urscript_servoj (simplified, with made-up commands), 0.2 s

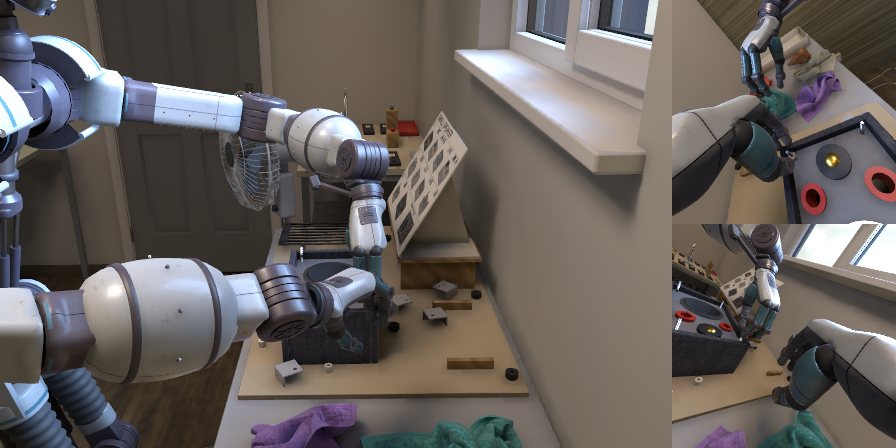R joints 71 71 -76 106 114 -18 -41, 681 -261 1036, 31 34 -89, 59 66 46, 40, tips 21 27 153, 33 88 155, 9 88 155. L joints 85 29 -83 91 91 -55 -24, 684 -73 1017, 0 1 -100, -16 99 1, 22, tips 21 -37 153, 34 -79 155, 9 -79 155. Torso joints 551. Base. Camera 657 -1186 1588, -2 93 -37, 100 1 -3
right: servoj([1.2326, 1.2328, -1.3289, 1.8560, 1.9824, -0.3153, -0.7225])
right: rq_move(169)
right: set_thumb([0.021, 0.027, 0.153])
right: set_index([0.033, 0.088, 0.155])
right: set_middle([0.009, 0.088, 0.155])
left: servoj([1.4919, 0.5046, -1.4492, 1.5822, 1.5803, -0.9656, -0.4267])
left: rq_move(208)
left: set_thumb([0.021, -0.037, 0.153])
left: set_index([0.034, -0.079, 0.155])
left: set_middle([0.009, -0.079, 0.155])
set_torso([0.551])
set_base([0.000, 0.000, 0.0000])

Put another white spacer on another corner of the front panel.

right: servoj([1.2297, 1.2313, -1.3294, 1.8539, 1.9841, -0.3152, -0.7250])
left: servoj([1.5160, 0.5066, -1.4450, 1.5890, 1.6000, -0.9836, -0.4175])
